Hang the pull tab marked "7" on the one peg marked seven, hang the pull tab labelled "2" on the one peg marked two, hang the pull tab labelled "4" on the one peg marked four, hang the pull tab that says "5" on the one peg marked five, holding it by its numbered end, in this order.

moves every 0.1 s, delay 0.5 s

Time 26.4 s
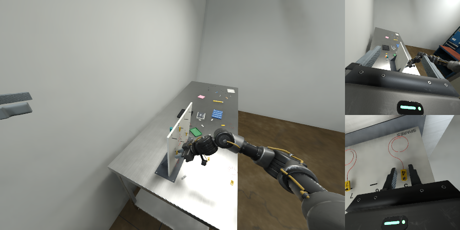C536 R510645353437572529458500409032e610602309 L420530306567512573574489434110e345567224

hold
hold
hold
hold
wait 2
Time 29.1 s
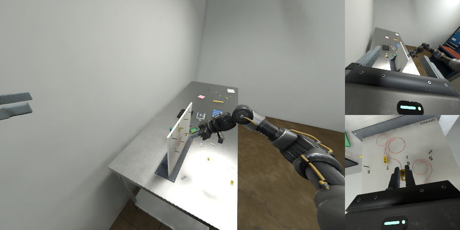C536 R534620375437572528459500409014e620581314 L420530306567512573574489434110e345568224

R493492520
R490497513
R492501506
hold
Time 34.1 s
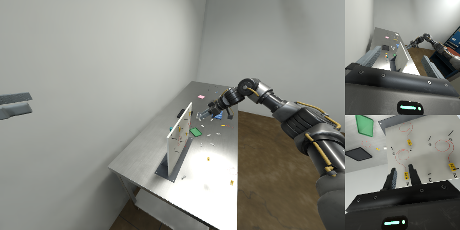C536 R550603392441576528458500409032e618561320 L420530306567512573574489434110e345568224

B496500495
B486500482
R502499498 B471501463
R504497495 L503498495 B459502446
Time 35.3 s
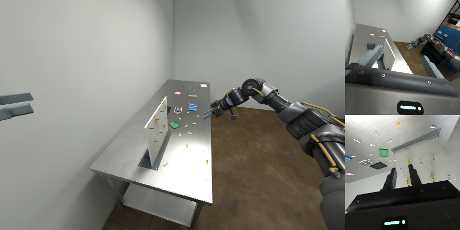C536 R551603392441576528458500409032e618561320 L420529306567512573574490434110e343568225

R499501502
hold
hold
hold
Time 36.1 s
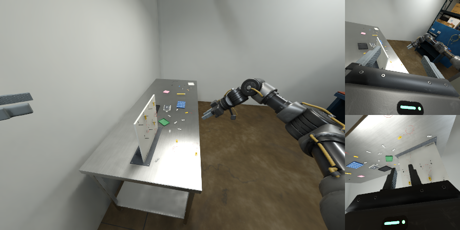C536 R551603392441576527458500409032e619561320 L420530306567512573574489434110e345568225

R500502498503498498500
R499506499507496496500
R499512499511494493500
R499514499514492491500
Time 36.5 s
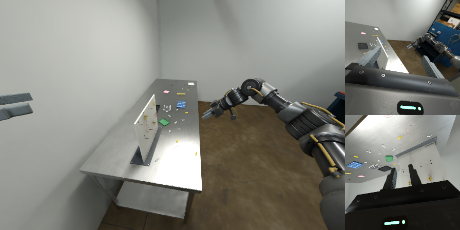C536 R551603391441576527458500409032e619561319 L420530306567512573574489434110e345568224

R499515498514491490500
R499515498514491489500
R499515497514491488500
R499515497514490488500
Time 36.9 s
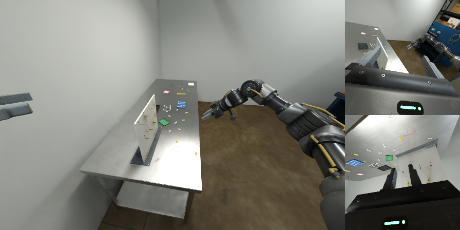C536 R551605391444577531462510408032e620563318 L420530306567512573574489434110e345568224

R499516498513490487500
R499516498512490487500
R499515498512491486500
R499515497511491486500
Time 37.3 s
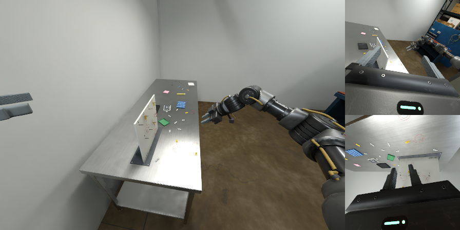C536 R550611391451578539477532408032e622565316 L420530306567512573574489434110e345568224

R499515497510490485500
R499516497509490485500
R499515498509490484500
R499516497509490484500
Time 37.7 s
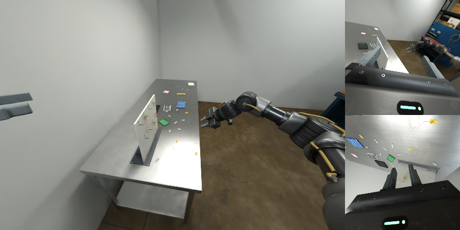C536 R550618390459578547497550414032e623567315 L420530306567512573574489434110e345568224

R499515497508490483500
R500516497506490483500
R499515497505490483500
R499516497505490483500
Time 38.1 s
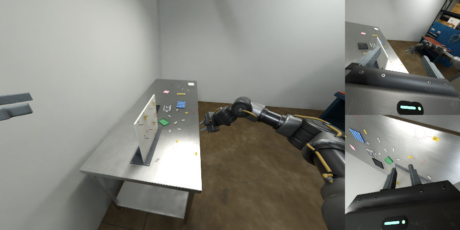C536 R550624389468579553520560422032e621569316 L420530306567512573574489434110e345568224

R499515497505490483500e487498508
R499516497504489483500
R500515497502489483500
R500517496501490482500
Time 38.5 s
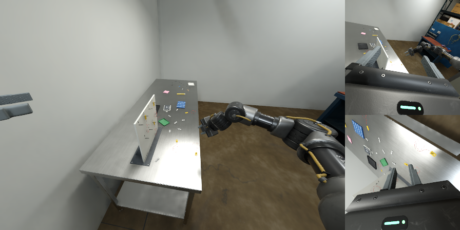C536 R549630388479580556544559432032e618570319 L420530306567512573574489434110e345568224

R500516496501490482500
R498516496500489482500
R499515496499489482500
R500515496499489483500
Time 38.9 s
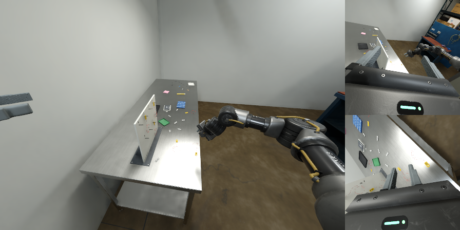C536 R549636386489580558566550444032e613570321 L420530306567512573574489434110e345568224

R499515496498489483500
R500516496497490483500
R499517496497491484500
R499520497497492487500
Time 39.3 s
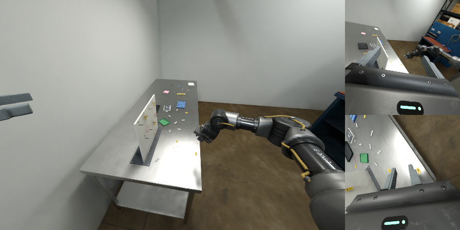C536 R549643385501581558584531455032e605571325 L420530306567512573574489434110e345568224

R499524497498494491500
R500528498498496494500
R501532499
R501532500
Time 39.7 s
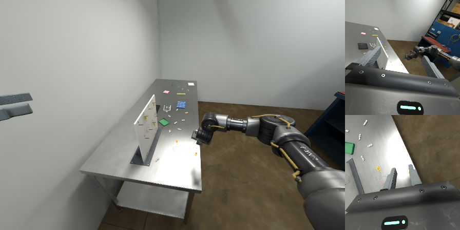C536 R548649383511582556594510467032e597572328 L420530306567512573574489434110e345568224

R501528500
R500520500
R500512499
hold
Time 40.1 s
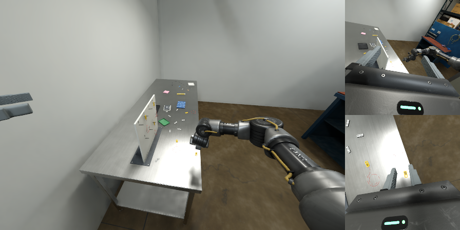C536 R548658383516582555596500473032e593576329 L420530306567512573574489434110e345568224

hold
hold
R499504501
R499509501501499500500
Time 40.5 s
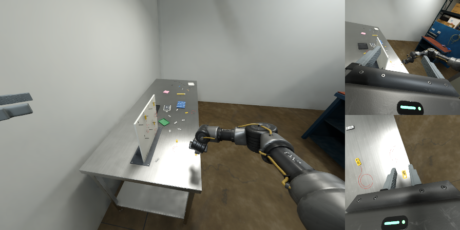C536 R548669383516582555596500473032e591582327 L420530306567512573574489434110e345568224

R499515501501498500500
R499516501
R499516501e496504500
R499514501500499500500e496504500
R500512501
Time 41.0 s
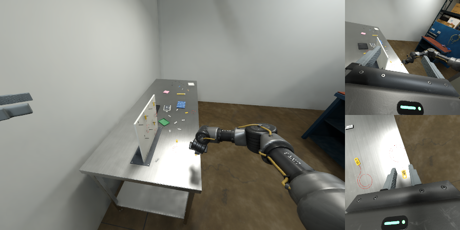C536 R548670383516582555596500473032e591583327 L420530306567512573574489434110e345568224

R500510500
R500507499
R500505499
R500502500
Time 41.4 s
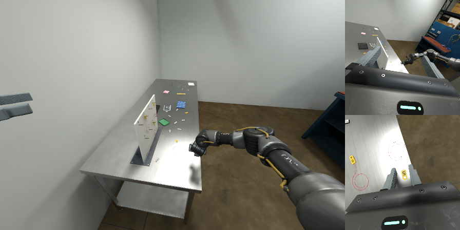C536 R547676383515582556597500475032e589586327 L420530306567512573574489434110e345568224

hold
hold
R500501500499500500468
hold
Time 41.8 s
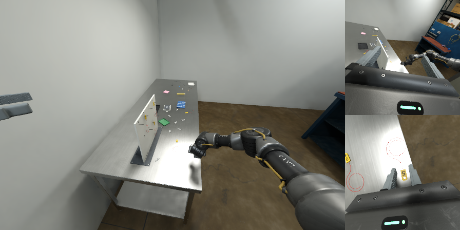C536 R548680383515582556597500475032e588587326 L420530306567512573574489434110e345568224

hold
R501501500500500500500
hold
hold
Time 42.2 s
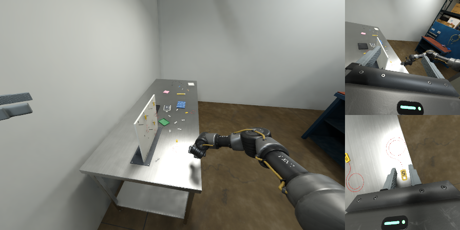C536 R548680384514582556597500475032e588587326 L420530306567512573574489434110e345568224

hold
hold
hold
R501497500
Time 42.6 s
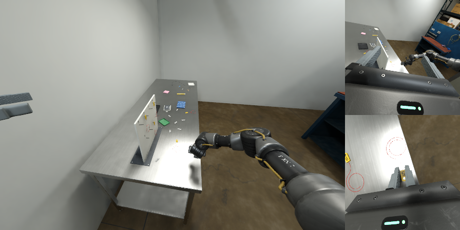C536 R548680384514582556597500475014e589587326 L420530306567512573574489434110e345568224

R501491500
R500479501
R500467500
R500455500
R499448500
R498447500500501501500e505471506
